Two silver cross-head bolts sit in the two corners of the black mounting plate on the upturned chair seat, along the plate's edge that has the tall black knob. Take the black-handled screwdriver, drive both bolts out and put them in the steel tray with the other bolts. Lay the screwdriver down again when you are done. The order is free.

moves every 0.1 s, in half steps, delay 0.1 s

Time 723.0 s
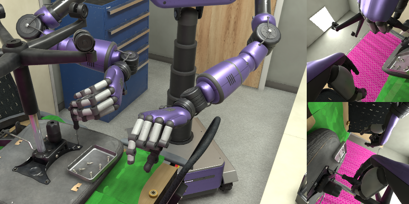C531 R427674519415521452548495412026t527556718i537607719m507608719r479602713l452606691e361629619 L490689467468566432553572545045t527467718i527368720m511424630r483429616l463432604e618628610

hold
hold
R497502506500484500500
R494504510500468500500
R490504515499460498500
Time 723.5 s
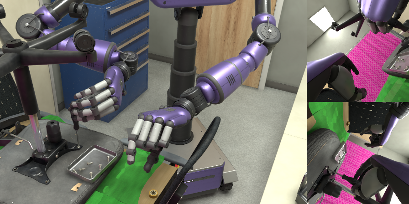C531 R428674519418520446554495416026t526556718i537607719m507609719r479602713l452606691e355621621 L491689467469566432553572545045t527467718i527368720m511424630r483429616l463432604e618629610

R489504513502460499500
R487504509502462499500
R487504509502464499500
R487502509502464499500
R487502509503464501500
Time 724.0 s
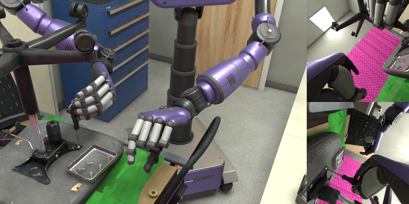C531 R427674519443520420581494441026t526556718i537607719m507609719r479602713l452606691e343586622 L490689467468566432553572545045t527467718i527368720m511424630r483429616l463432604e618628610

R485504506503464501500
R485504506503464501500
R483502507503464501500
R482502505503464501500
R483504502503464501500
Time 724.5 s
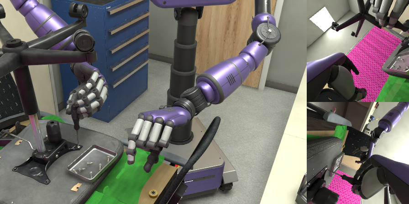C531 R427674520475520405596495473026t526556718i537607719m507609719r479602713l452606691e342558620 L490689468468566432553572545045t527467718i527368720m511424630r483429616l463432604e618629610

R484504500501466502500
R484504500501466502500
R484502500501466502500
R484502500501464502500
R486504499501464502500
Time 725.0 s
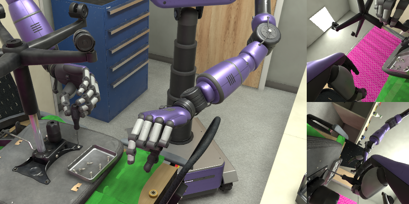C531 R426674520510520403599494509026t525556718i537607719m507609719r479602713l452606691e344547618 L490689468468566432553572545045t527467718i527368720m511424630r483429616l463432604e618629610

R485504497501466502500
R486504496501466502500
R486502496501466502500
R488504495501468502500
R492504498501482502500
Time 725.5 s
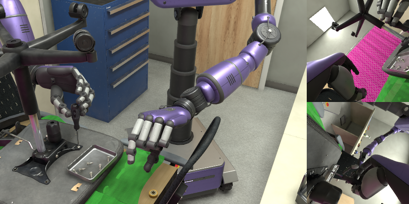C531 R425674520543520412590494543026t525556718i537607719m507609719r479602713l452606691e344549616 L490689468468566432553572545045t527467718i527368720m511424630r483429616l463432604e618628610

hold
R499504503499504503500
hold
hold
R499494503
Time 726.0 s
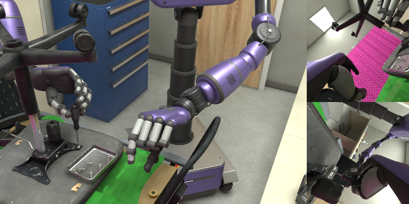C531 R424674520548521414588495548026t526556718i537607719m507609719r479602713l452606691e344549616 L490689468468566432553572545045t527467718i527368720m511424630r483429616l463432604e618628610

R500484504501504502500
R507484505500516500500
R512488505499530498500
R515496510500536500500
R512498510500536500500
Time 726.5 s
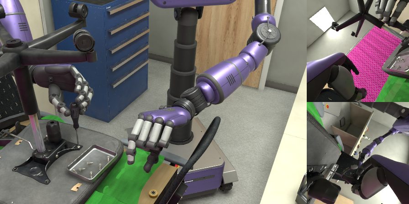C531 R425672519533521408594495533026t526556718i537607719m507609719r479602713l452606691e344543617 L490689467468566432553572545045t527467718i527368720m511424630r483429616l463432604e618629610

R514498509499536498500
R514498509499536498500
R514496509499534498500
R514496506499534498500
R514498504499534498500
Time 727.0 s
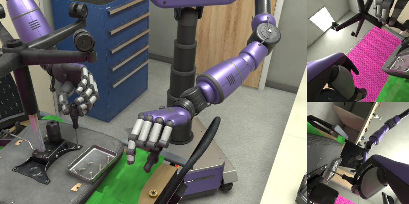C531 R425672519498521402600495497026t526556718i537607719m507609719r479602713l452606691e343548619 L490689467468566432553572545045t527467718i527368720m511424630r483429616l463432604e618628610

R514498504500534500500
R513496502499534498500
R514496501499534498500
R514498501499534498500
R513498500499534498500
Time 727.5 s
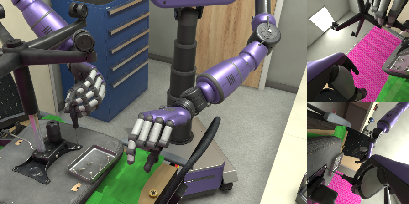C531 R426672519464521409593495463026t526556718i537607719m507609719r479602713l452606691e341567621 L490689467468566432553572545045t527467718i527368720m511424630r483429616l463432604e618628610

R512498498499536498500
R512498498497536499500
R512496496497536499500
R509498495497534499500
R511496494497534499500
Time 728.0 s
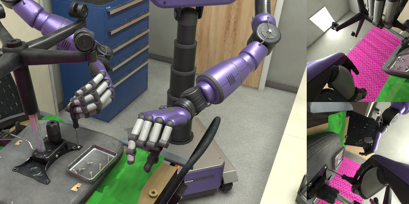C531 R427672519435522427574495433026t526556718i537607719m507609719r479602713l452606691e346599621 L490689467468566432553572545045t527467718i527368720m511424630r483429616l463432604e618628610

R511496494497536499500e562638481
R508498494498538501500
R508498494498534501500
R508502498498520501500
R505504502497506499500
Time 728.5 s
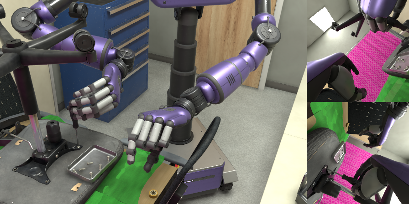C531 R427672518415522452548495413026t526556718i537607719m507609719r479602713l452606691e361627617 L490689467468566432553572545045t527467718i527368720m511424630r483429616l463432604e618628610

hold
hold
hold
R498498501
hold
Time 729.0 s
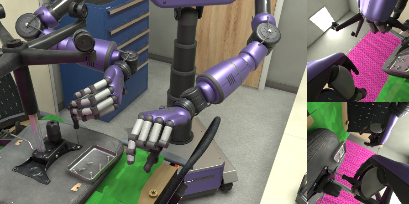C531 R427673518415521452548494412026t526556718i537607719m507609719r479602713l452606691e361627617 L490689467468566432553572545045t527467718i527368720m511424630r483429616l463432604e618628610

hold
hold
R499502503
R499504503
R499504503
hold
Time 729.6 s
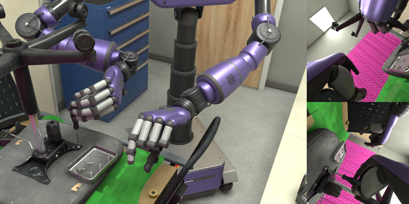C531 R427674518415521452548494412026t526556718i537607719m507609719r479602713l452606691e361628618 L490689467468566432553572545045t527467718i527368720m511424630r483429616l463432604e618628610

R499500503
hold
R499500503500498500500
R497502506500486500500
R494504510500472500500
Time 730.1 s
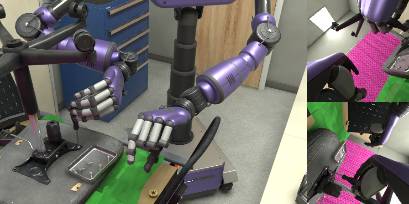C531 R428674518416521451549494413026t526556718i537607719m507609719r479602713l452606691e359625618 L490689467468566432553572545045t527467718i527368720m511424630r483429616l463432604e618628610

R490504512500462500500
R489502513500460500500
R488502511502462499500
R487504509502462499500
R486502508502462499500
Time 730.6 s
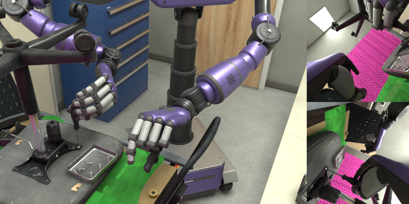C531 R427674519437521425576494435026t525556718i537607719m507609719r479602713l452606691e344593622 L490689467468566432553572545045t527467718i527368720m511424630r483429616l463432604e618628610

R484502508502464499500
R484502508503464501500
R485502506501464502500
R485502506501464502500
R484502504503464501500
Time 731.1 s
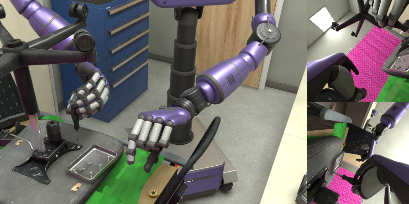C531 R427674519468520407594494466026t525556718i537607719m507609719r479602713l452606691e341563621 L490689467468566432553572545045t527467718i527368720m511424630r483429616l463432604e618628610

R483502502503466501500
R482502500501466502500
R482502500501466502500
R484502500501464502500
R484502500501464502500
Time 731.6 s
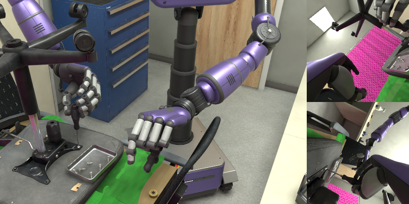C531 R426674520502521402600494501026t525556718i537607719m507609719r479602713l452606691e343548619 L490689467468566432553572545045t527467718i527368720m511424630r483429616l463432604e618628610

R486502499501466502500
R485502497501466502500
R486504496501466502500
R486502496500466500500
R488504495500468500500
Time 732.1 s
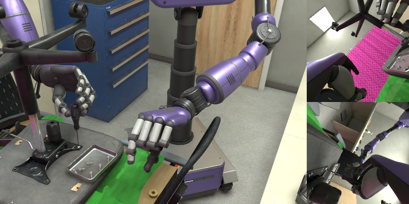C531 R425674520536521409593494536026t525556718i537607719m507609719r479602713l452606691e344548618 L491689468468566432553572545045t527467718i527368720m511424630r483429616l463432604e618628610

R491504496501480502500
hold
Rt504528491
R500504504499504503500
hold
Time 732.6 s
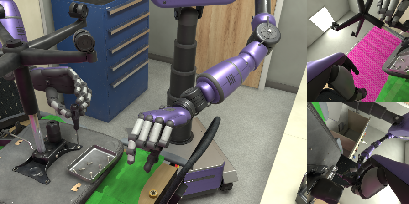C531 R425674519548521415588494548026t525556718i537607719m507609719r479602713l452606691e343550617 L491689468468566432553572545045t527467718i527368720m511424630r483429616l463432604e618628610

R497502504
R498494505
R500484504500502500500
R506484503499514498500
R511488503499528498500
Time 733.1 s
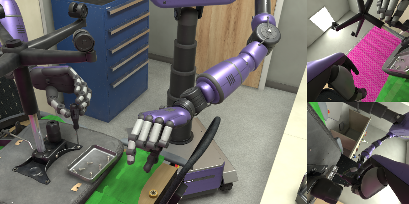C531 R424672519545521413589494545026t526556718i537607719m507609719r479602713l452606691e344546617 L490689467468566432553572545045t527467718i527368720m511424630r483429616l463432604e618628610

R514496509500536500500
R512498510500538500500
R512498510499536498500
R512496510499534498500
R513496507499534498500
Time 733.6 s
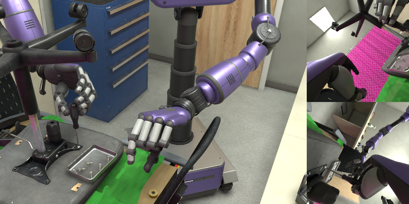C531 R425672519513521403599494512026t527556718i537607719m507609719r479602713l452606691e343545619 L490689467468566432553572545045t527467718i527368720m511424630r483429616l463432604e618628610

R514498506500534500500
R514498506499534498500
R514498504499534498500
R514498504499534498500
R514496501499534498500
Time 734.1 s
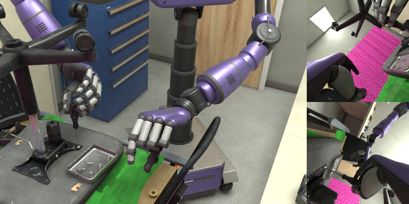C531 R425672519479521405597494477026t527556718i537607719m507609719r479602713l452606691e341557621 L490689467468566432553572545045t527467718i527368720m511424630r483429616l463432604e618628610

R513496500499536498500
R512496498499536498500
R511498499500534500500
R511498499498534501500
R512498498497536499500
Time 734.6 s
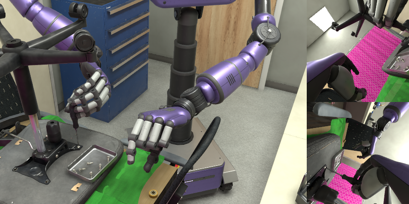C531 R426672519447522418583495445026t527556718i537607719m507609719r479602713l452606691e343583621 L490689467468566432553572545045t527467718i527368720m511424630r483429616l463432604e618628610

R512498496497536499500
R511498494497536499500
R510496493497536499500e560636477
R509496495498536501500
R508496494498534501500
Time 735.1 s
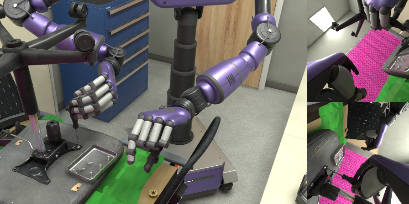C531 R427672518422522441559494419026t527556718i537607719m507609719r479602713l452606691e355616618 L490689468468566432553572545045t527467718i527368720m511424630r483429616l463432604e618629610

R507502496498522501500
R504506503498508501500
R500502504
hold
hold
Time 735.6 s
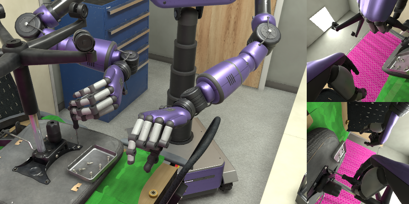C531 R427673519414521453547494412026t527556718i537607719m507609719r479602713l452606691e361626616 L490689468468566432553572545045t527467718i527368720m511424630r483429616l463432604e618628610

hold
R499500503
R498500505
R497502504
R499504503
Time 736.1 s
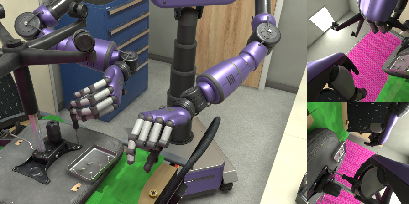C531 R427673519415521452548494412026t527556718i537607719m507609719r479602713l452606691e360626616 L490689467468566432553572545045t527467718i527368720m511424630r483429616l463432604e618628610

R499504503
hold
hold
R497502504500488500500
R495504507500474500500
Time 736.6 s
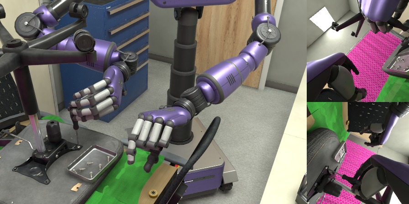C531 R427674519415521451548494413026t526556718i537607719m507609719r479602713l452606691e359624617 L490689467468566432553572545045t527467718i527368720m511424630r483429616l463432604e618628610

R490504512499464498500
R487502514499458498500
R486502512500456500500
R484502508502456499500
R484502508502456499500
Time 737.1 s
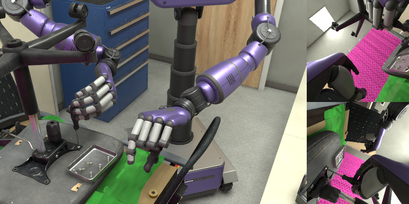C531 R427674519438520424576493435026t526556718i537607719m507609719r479602713l452606691e344591621 L490689467468566432553572545045t527467718i527368720m511424630r483429616l463432604e618628610

R481502508502454499500
R480502506503452501500
R480502506503452501500
R480502504501452502500
R479502502501454502500
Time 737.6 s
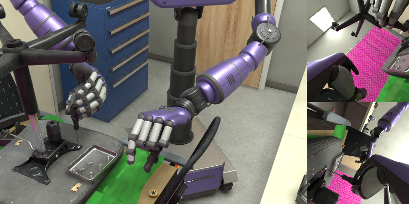C531 R426674520478521405597493476026t526556718i537607719m507609719r479602713l452606691e341557620 L490689467468566432553572545045t527467718i527368720m511424630r483429616l463432604e618628610

R478502498503454501500
R480502497503456501500
R480502497501456502500
R482502496501456502500
R483502493501456502500
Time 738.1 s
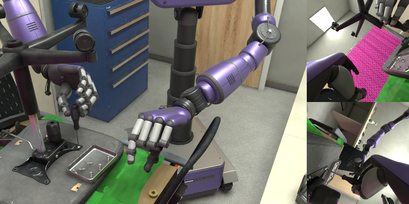C531 R425674520523521405597493522026t526556718i537607719m507609719r479602713l452606691e343547619 L491689468468566432553572545045t527467718i527368720m511424630r483429616l463432604e618629610

R485502492501462502500
R488502495501472502500
R492494498501488502500
R498486501
R505484504498514501500
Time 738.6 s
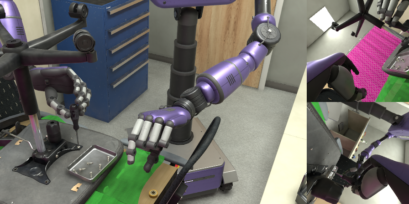C531 R424673519548522415587493548026t526556718i537607719m507609719r479602713l452606691e343549618 L490689467468566432553572545045t527467718i527368720m511424630r483429616l463432604e618629610

R508488507498524501500
R509494509498536501500
R514496509499544498500
R517498511499548498500
R517498511500548500500
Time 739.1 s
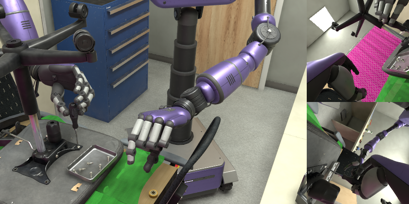C531 R424672519520521404598494519026t527556718i537607719m507609719r479602713l452606691e343545620 L490689467468566432553572545045t527467718i527368720m511424630r483429616l463432604e618628610

R516496509500548500500e488550516
R517496507499546498500
R518496504498546496500
R517498502499546498500
R519498501499544498500
